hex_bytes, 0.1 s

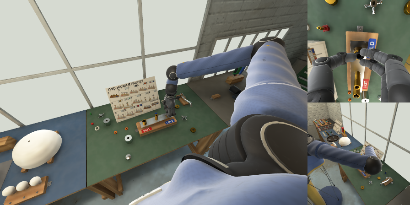R 111 737 606, -1 100 0, 37 0 -93, 7, tips 0 -17 159, 15 12 161, -15 13 161. Base. Camera 837, 0 71 70, 100 0 0

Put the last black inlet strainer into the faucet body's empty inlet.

800800800800800800FFF8007EA81180080080080080F80A800800800
